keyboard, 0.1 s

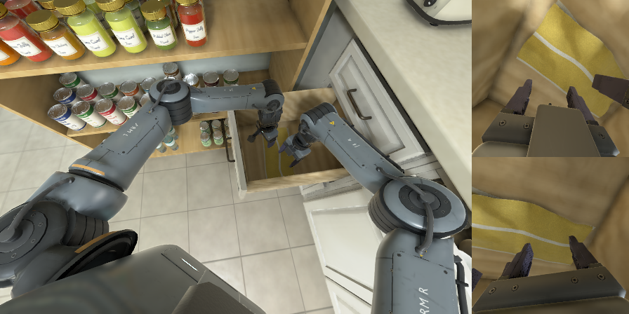R 236 675 259, -11 99 -9, 50 -2 -87, 72. L 142 670 354, 12 99 6, 50 -1 -87, 72. Base. Head 31 69. Camera 1185, 0 93 36, 100 0 0

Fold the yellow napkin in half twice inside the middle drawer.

R> d3 f3 w7 e4 L> d1 f3 s6 e4
